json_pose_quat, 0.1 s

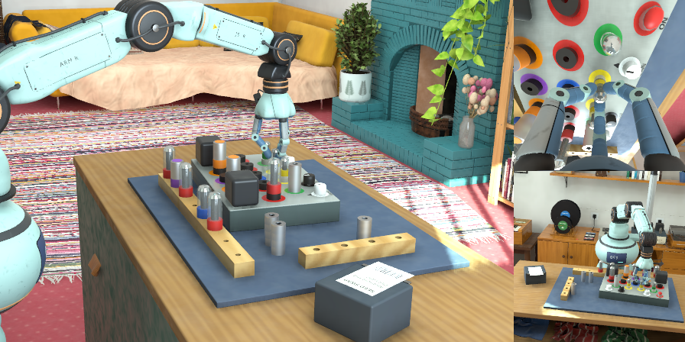R 666 145 109, 0 -2 -100, 90 -43 1, 14, tips 0 -13 146, 13 8 145, -14 9 146. Base. Camera -72 -1504 646, 37 88 -31, 92 -38 1
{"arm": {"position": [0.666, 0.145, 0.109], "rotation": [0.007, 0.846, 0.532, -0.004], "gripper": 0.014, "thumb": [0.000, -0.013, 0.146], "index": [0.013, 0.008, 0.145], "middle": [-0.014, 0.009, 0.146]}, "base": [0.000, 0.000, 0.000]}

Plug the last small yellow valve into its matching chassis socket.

{"arm": {"position": [0.666, 0.145, 0.102], "rotation": [0.007, 0.846, 0.532, -0.005], "gripper": 0.012, "thumb": [-0.001, 0.010, 0.132], "index": [-0.015, -0.007, 0.125], "middle": [0.016, -0.008, 0.123]}}
